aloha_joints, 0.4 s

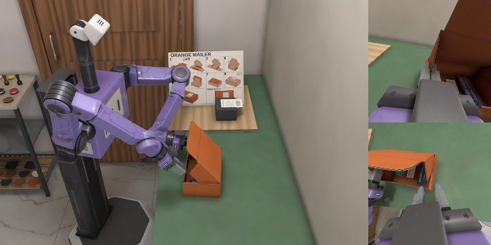R joints 169 19 8 132 -12 -9 -14, 482 -175 975, 50 30 -81, 48 -88 -3, 28. L joints 90 23 58 123 -131 -136 172, 505 73 906, 98 15 -12, 15 -99 2, 6. Torso joints 688. Base. Camera 804 -1181 2000, -23 77 -60, 96 26 -3
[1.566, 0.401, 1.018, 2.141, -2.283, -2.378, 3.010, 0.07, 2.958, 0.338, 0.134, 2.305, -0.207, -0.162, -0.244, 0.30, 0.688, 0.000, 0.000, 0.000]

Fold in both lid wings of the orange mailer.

[1.566, 0.401, 1.019, 2.140, -2.280, -2.376, 3.009, 0.00, 2.896, 0.724, 0.260, 2.135, -0.508, -0.613, -0.142, 0.42, 0.688, 0.000, 0.000, 0.000]
